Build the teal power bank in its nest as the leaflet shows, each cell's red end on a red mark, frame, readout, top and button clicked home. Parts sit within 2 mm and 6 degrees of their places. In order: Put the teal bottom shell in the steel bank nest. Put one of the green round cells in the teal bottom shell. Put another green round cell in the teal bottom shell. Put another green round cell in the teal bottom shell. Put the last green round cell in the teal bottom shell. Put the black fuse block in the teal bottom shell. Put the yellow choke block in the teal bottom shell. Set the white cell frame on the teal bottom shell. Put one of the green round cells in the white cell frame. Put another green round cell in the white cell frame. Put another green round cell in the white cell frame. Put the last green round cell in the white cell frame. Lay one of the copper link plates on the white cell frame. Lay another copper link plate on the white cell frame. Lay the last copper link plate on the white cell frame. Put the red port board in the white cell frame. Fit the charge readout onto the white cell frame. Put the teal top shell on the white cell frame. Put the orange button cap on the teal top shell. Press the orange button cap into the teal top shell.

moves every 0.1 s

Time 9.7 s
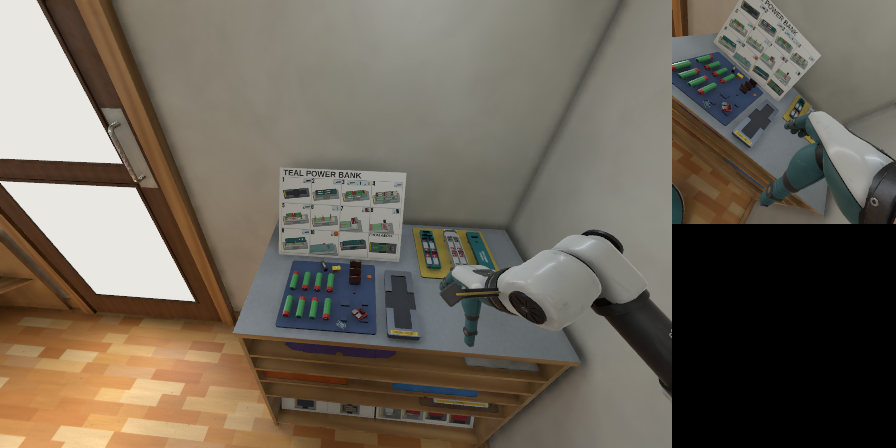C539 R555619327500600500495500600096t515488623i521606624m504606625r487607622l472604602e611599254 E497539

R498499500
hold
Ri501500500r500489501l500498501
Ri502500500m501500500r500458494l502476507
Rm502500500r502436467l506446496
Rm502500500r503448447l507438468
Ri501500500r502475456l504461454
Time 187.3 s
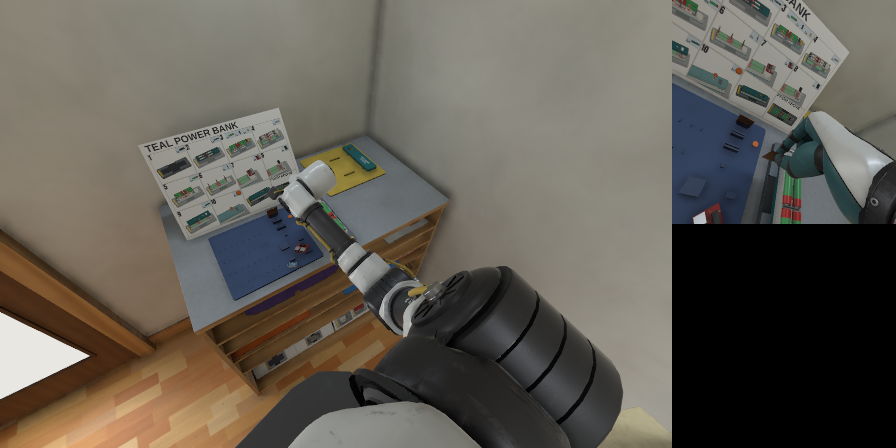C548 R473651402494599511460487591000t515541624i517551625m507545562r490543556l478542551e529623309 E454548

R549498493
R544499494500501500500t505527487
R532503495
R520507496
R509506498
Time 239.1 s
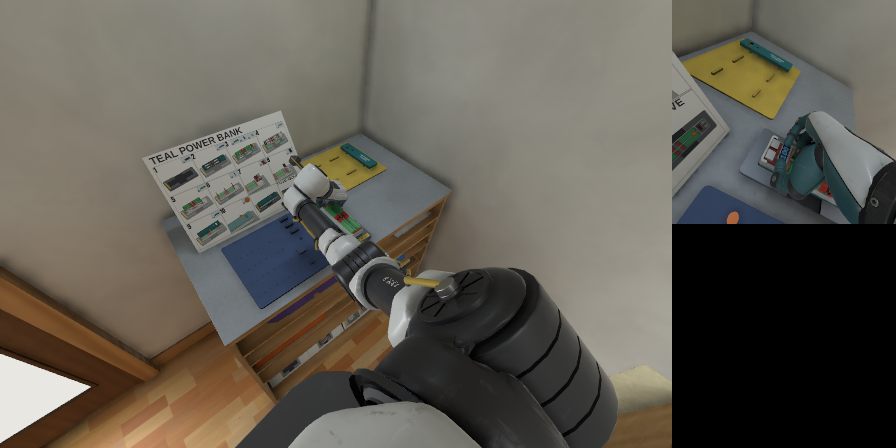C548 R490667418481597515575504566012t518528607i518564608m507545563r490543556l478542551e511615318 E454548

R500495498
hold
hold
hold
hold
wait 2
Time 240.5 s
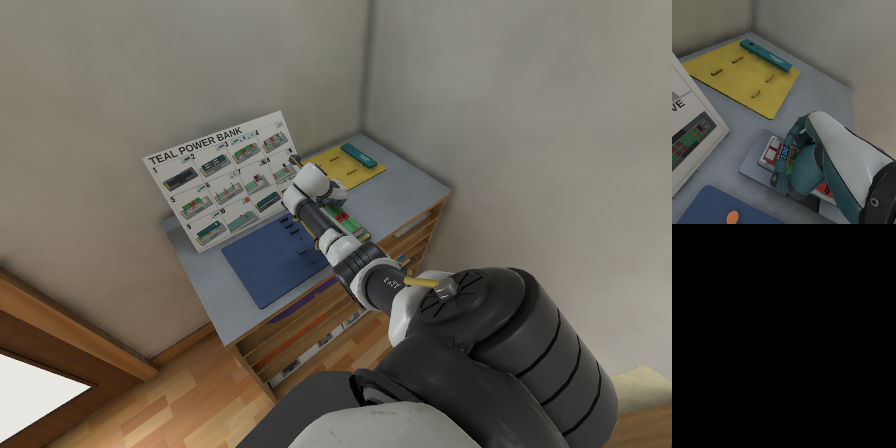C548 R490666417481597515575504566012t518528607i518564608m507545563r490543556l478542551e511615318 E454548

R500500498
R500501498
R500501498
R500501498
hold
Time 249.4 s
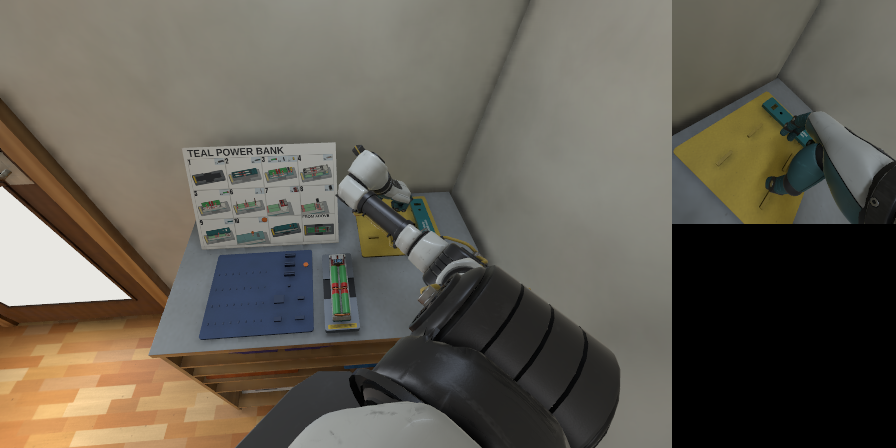C548 R541654401495600508595502531066t515506625i523588626m506587625r490540566l479539560e554611316 E454548

R569501513494517497500t500499500i500501500m500499500
R560509511495515498500t500508500i500498500m500495500r500500499l500500499
R546518508496511498500t500501500m500499500r499500500l500499500
R527523504498507498500t501511499i500495500m500494499r500500499l500500499
R512523501499503499500t500498500i500499500m500501500r500500501l500500501
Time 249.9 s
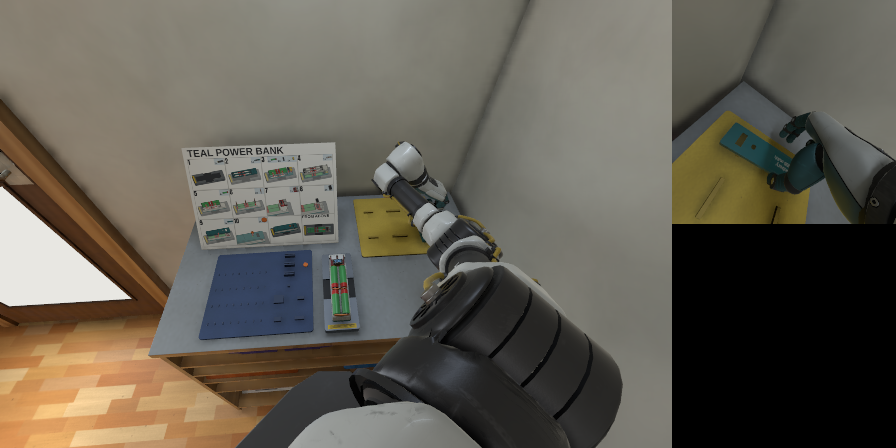C548 R568661407499600500600501508057t515512625i523584626m506583625r490540565l479539559e553605323 E454548

R502515499500501499500
hold
hold
R499499498
hold
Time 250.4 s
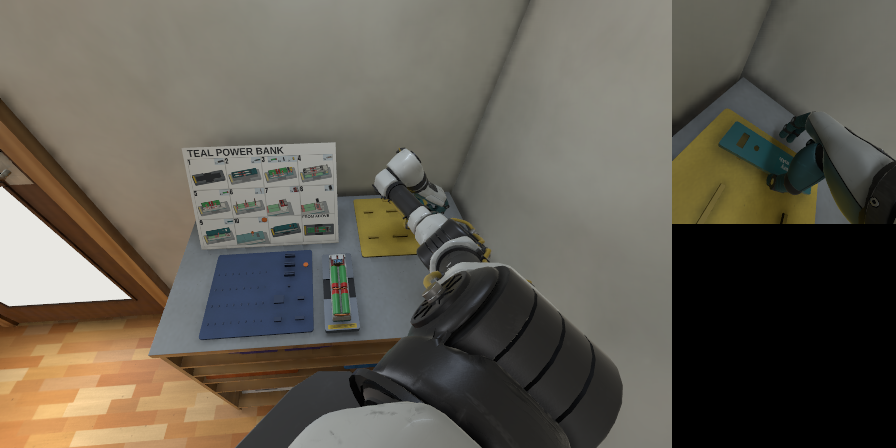C548 R569665407500600500600500507060t515510625i524584626m506584625r490540566l479539560e550606323 E454548

hold
hold
hold
R499497497
hold
hold
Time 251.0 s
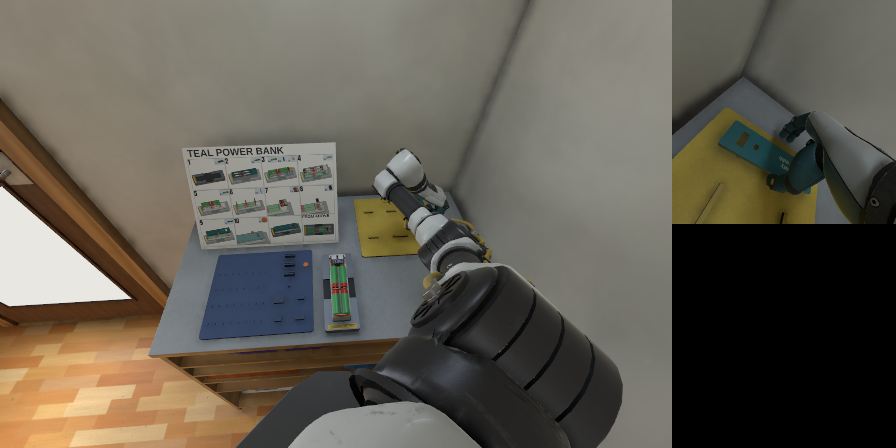C548 R569665406500600500600500507060t515510625i524584626m506584625r490540566l479539560e550606323 E454548

hold
R499503499
R499508498500499500500
R498511497
R499509498
R499507498
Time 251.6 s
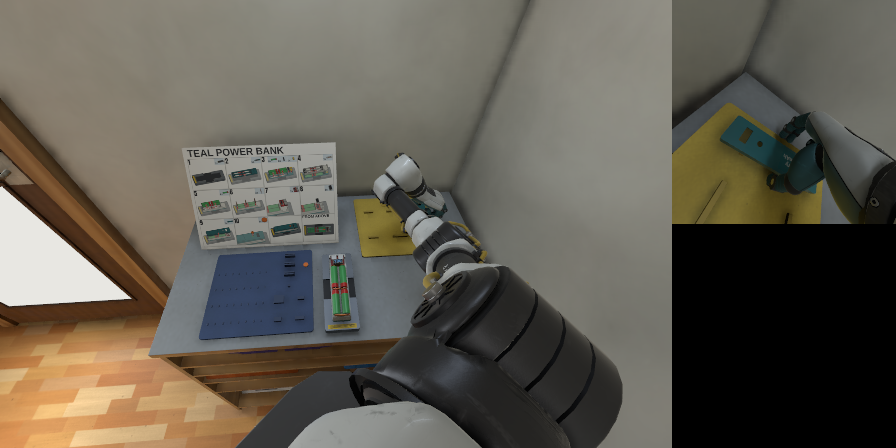C548 R568669406500600500600500508060t515510625i524584626m506584625r490540566l479539560e548607323 E454548

R499506498
hold
hold
hold
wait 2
R501498498
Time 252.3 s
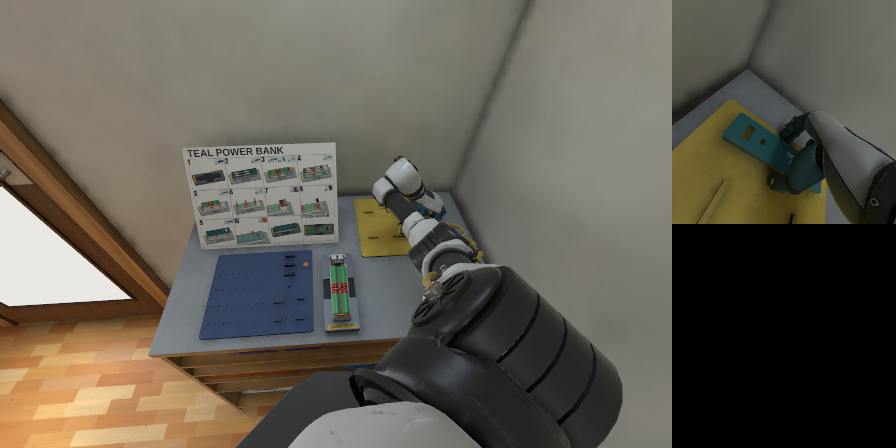C548 R568671406500600500600500508060t515510625i524584626m506584625r490540566l479539560e546608323 E454548

hold
hold
hold
Rt500504500i500496500m500495500
hold
Rm500495500
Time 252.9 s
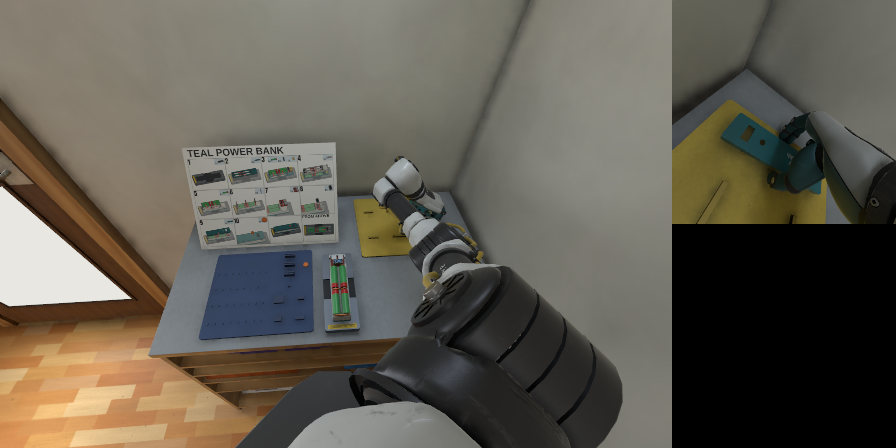C548 R568671406500600500600500508053t515513625i523581626m506580625r490540566l479539560e546608323 E454548

Rt500503500i500495500m500495500
Rt500504500i500495500m500495500
Ri500495500m500495500
Rt500504500i500494500m500495500
Rt500500499i500494500m500499500
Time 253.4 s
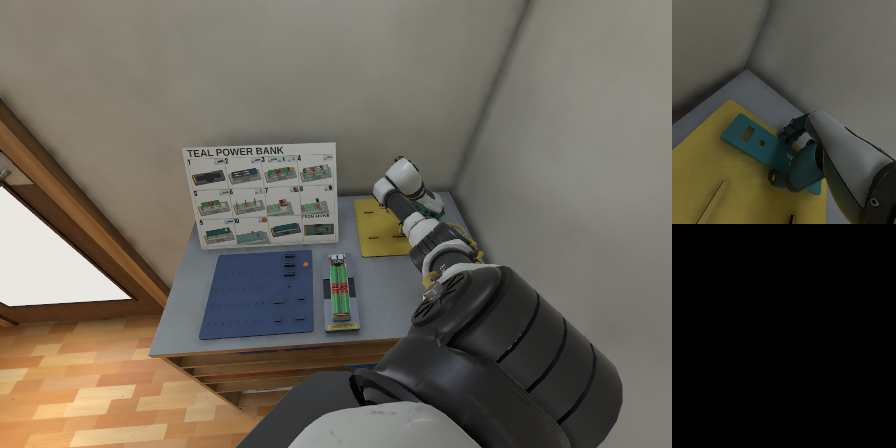C548 R568671406500600500600500508044t515516625i524574626m506574626r490540566l479539560e546608323 E454548

Rt500501500i500498500m500499500
Rt501515497i500494498m500494498r500500498l500500498
Rt502529494i499488497m499487496r500500497
Rt503538489i498482495m499483494l501500497
R499495498t503536489r500500497
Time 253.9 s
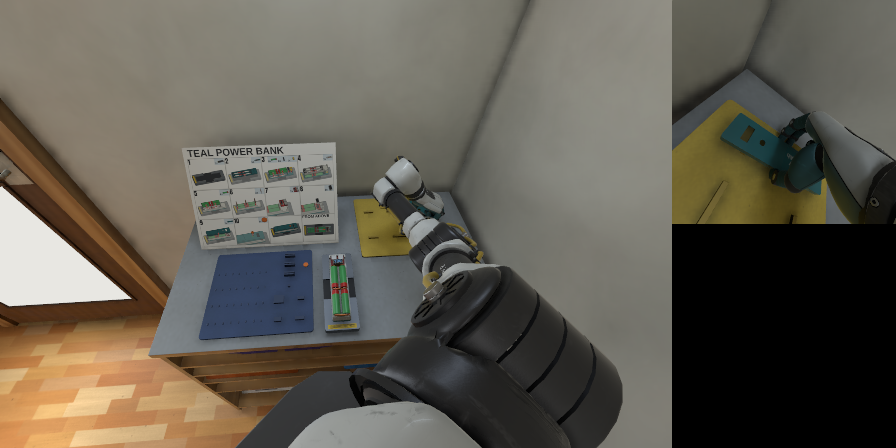C548 R568671406500600500600500508040t515518624i524573625m506573625r490540564l479539558e546608323 E454548

R497484497t503536489i498481495m500482494r500500497l501501497
R493473496500499500500r500500497
R480467490500497500500r500500497l500500498
R465470484500496500500t504536488r500500497l500500498
R453479479500495500500
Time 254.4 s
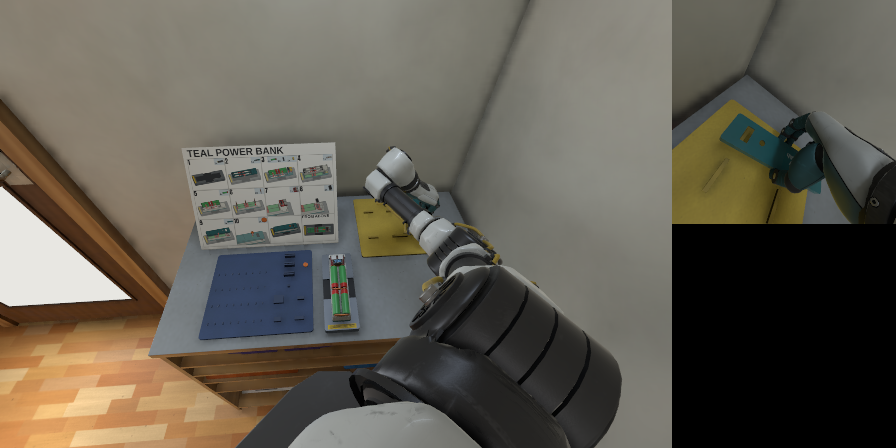C548 R559659402500600501599500512040t515518624i524573625m507573625r490540559l479540554e554607320 E454548

R447489477499494500500r500501498l500501498
R444496476499493500500
R444498476499494501500
R447499478500494501500m498481493r500501498l500501498
R452499480500495500500
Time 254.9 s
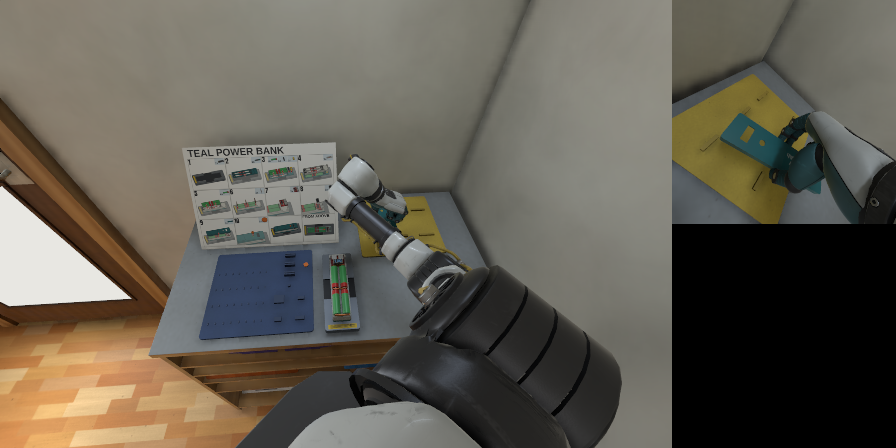C548 R533658391500600500597500522040t515518624i524573625m506573625r490541557l478541552e546617314 E454548

R462500483500496500500
R472501488499497500500r499502499
R485501493
R494500497
hold
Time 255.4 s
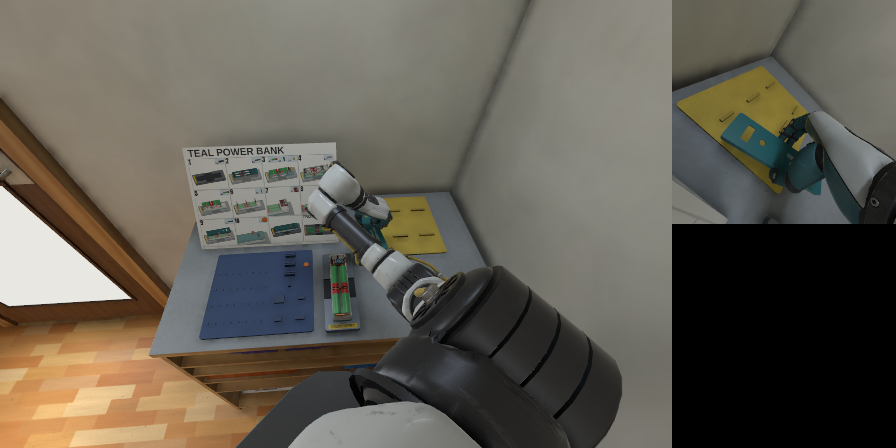C548 R523659387500600499597500526040t515518624i524573625m506573625r490543556l478542551e537622310 E454548

R500498499
hold
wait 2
R500499500
hold
hold
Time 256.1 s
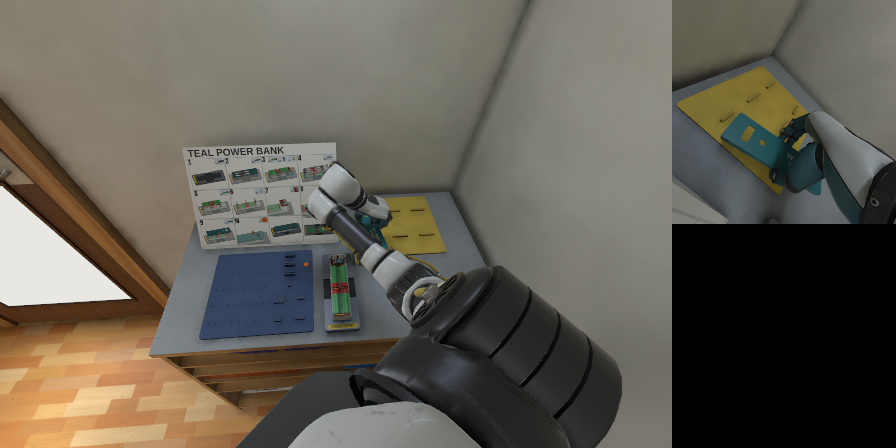C548 R523659387500600499597500526040t515518624i524573625m506573625r490543556l478542551e537622310 E454548

hold
hold
B499506494
B496516484
B494527472
B492537463
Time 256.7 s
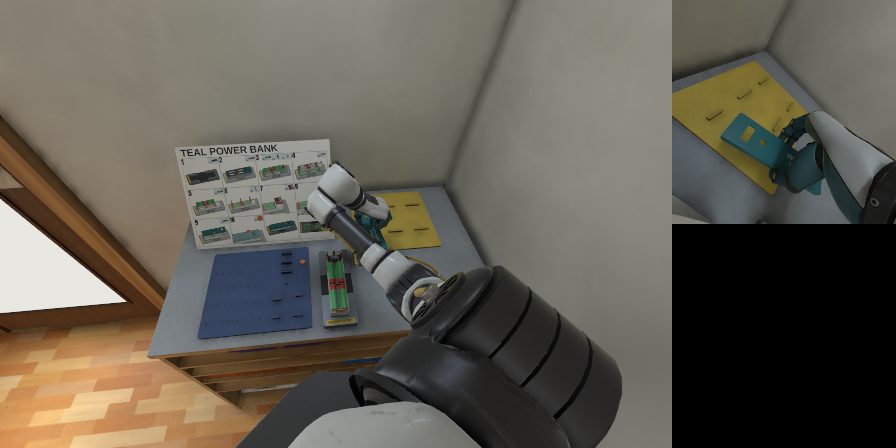C548 R522659386500600499597500526040t515518624i524573625m506573625r490543556l478542551e535622308 E454548

B490547454
B489552449
B489555445
B489555444
B490553446
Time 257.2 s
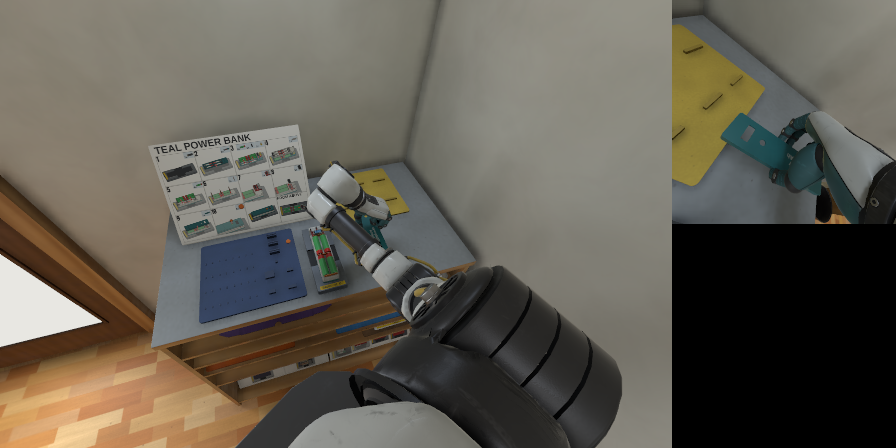C548 R523659387500600500597500526040t515518624i524573625m506573625r490543556l478542551e536622307 E454548

B491548451
B491541458
B492533467
B495522478
B499511488
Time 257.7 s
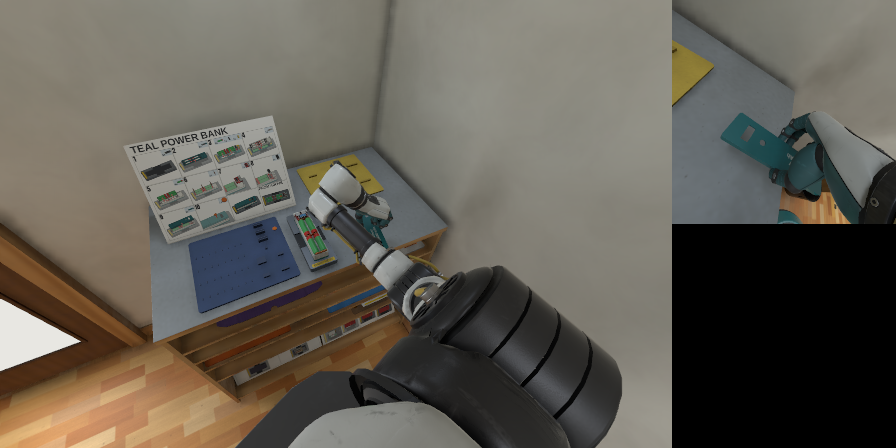C548 R525659388501600499597500526040t515518624i524573625m506573625r490543556l478542551e540622310 E454548

hold
hold
hold
R500496494
hold
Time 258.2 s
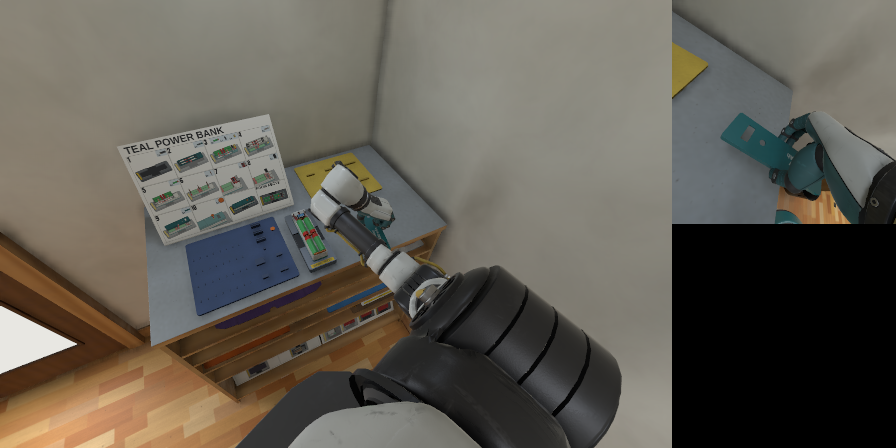C548 R526659384500600499597500526040t515518624i524573625m506573625r490543556l478542551e542622306 E454548

hold
hold
hold
hold
hold
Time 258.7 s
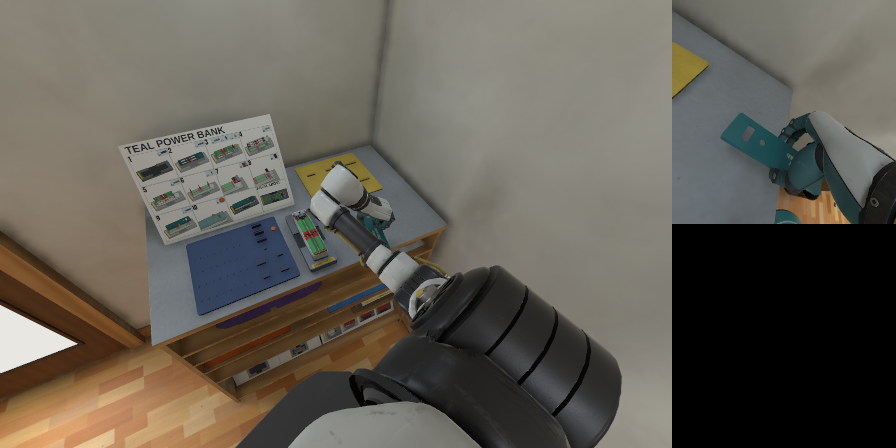C548 R526659384500600499597500526040t515518624i524573625m506573625r490543556l478542551e543622306 E454548

R493490500502499500500
R484482504505498500500
R469483511508496500500
R457492514510495500500
R448497512509494499500
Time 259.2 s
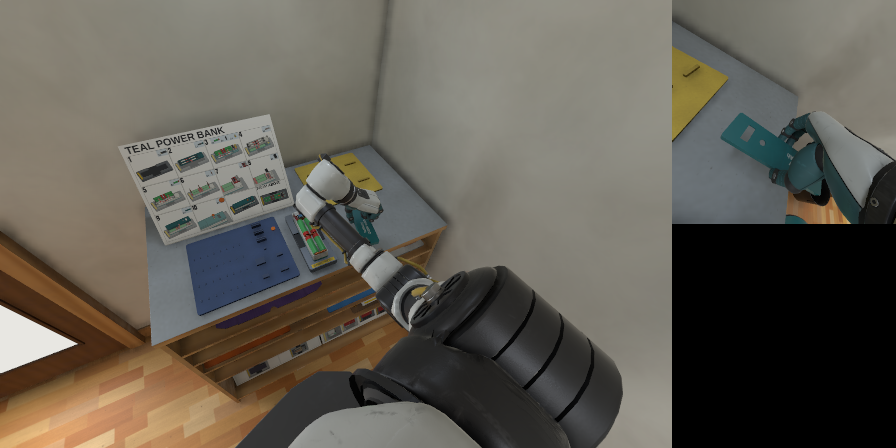C548 R515654389500600508595497530040t515518624i524573625m505573625r490543556l478542551e532623306 E454548

R445499507506493499500t502536489i498480495m500482494
R443499499501493499500
R445499491497494500500
R449501485493494500500
R456504482491495500500
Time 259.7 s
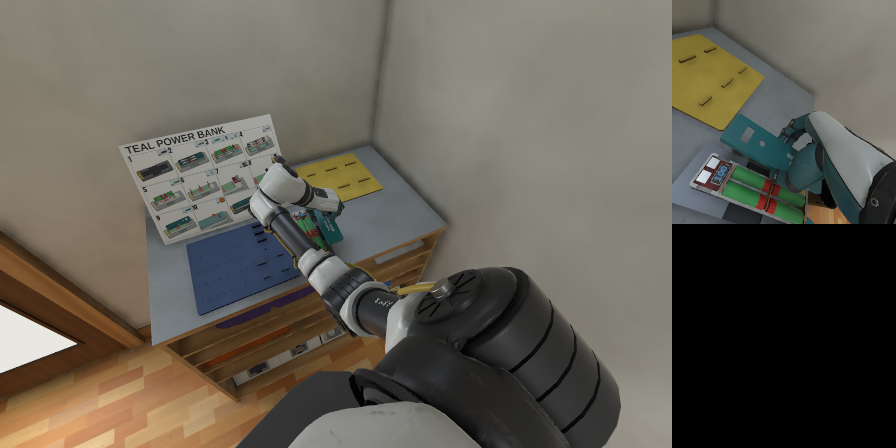C548 R488654389500600508591497540040t514518624i524573625m506573625r490543556l478542551e507621304 E454548

R470511485492496500500
R483515490495498501500
R495512495498499501500
Rt505536488
hold
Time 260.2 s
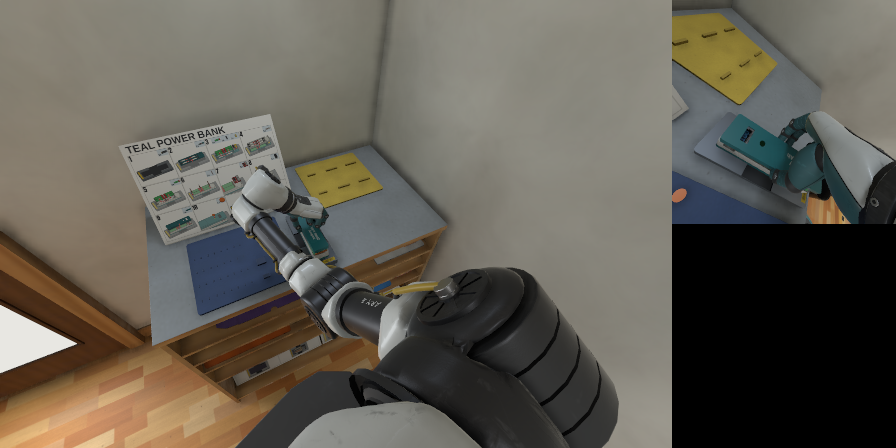C548 R479659385500600500590500544040t514518624i524573625m506573625r490543556l478542551e500620303 E454548

hold
R501501498500501499500
R502504499500502499500
R501504499500502499500
R501503499
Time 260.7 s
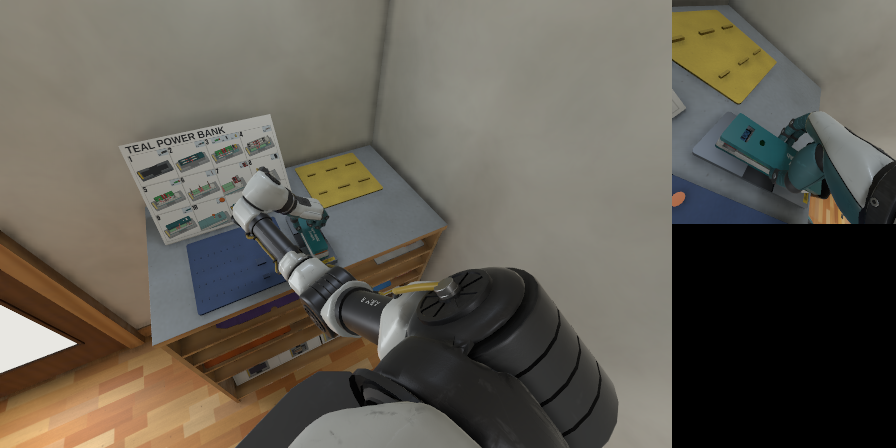C548 R479661385501600500591499542040t515518624i524573626m506573625r490543556l478542551e500619303 E454548

R501503498500501500500
R501503498
R501503498
R501502499
hold
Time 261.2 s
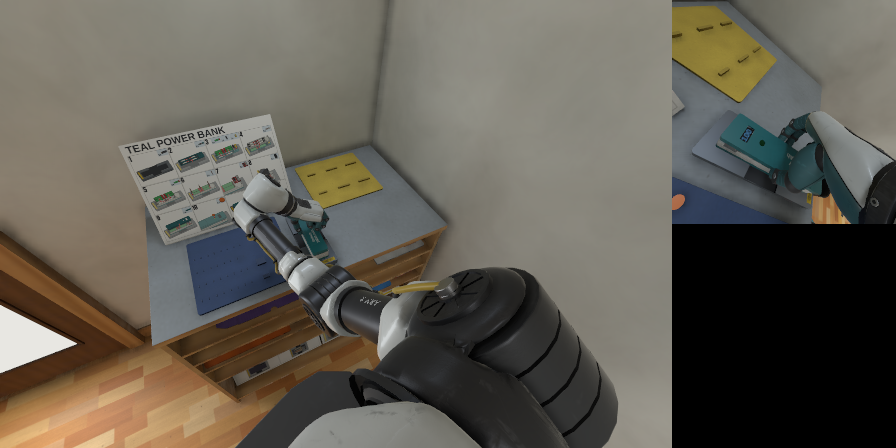C548 R479663385501600500591499541040t515518624i524573626m506573625r490543556l478542551e499619303 E454548

hold
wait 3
R501500497
hold
hold
R501499497
